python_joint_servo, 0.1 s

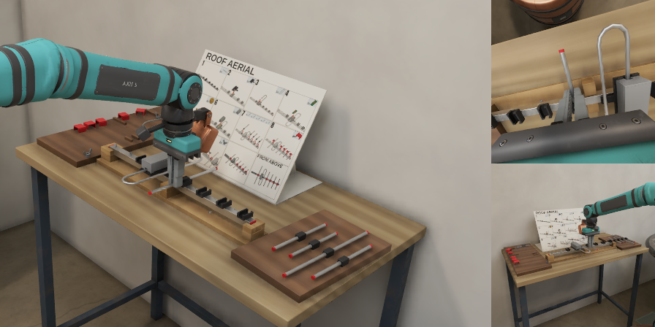R joints -46 -1 109 0 72 9, 459 407 66, 0 0 -100, -60 80 0, 6. Camera 337 -895 731, 19 89 -42, 98 -18 8
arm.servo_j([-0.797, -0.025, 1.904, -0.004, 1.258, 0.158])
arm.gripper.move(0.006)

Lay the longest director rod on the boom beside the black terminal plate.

arm.servo_j([-0.796, -0.024, 1.904, -0.004, 1.259, 0.156])
arm.gripper.move(0.021)
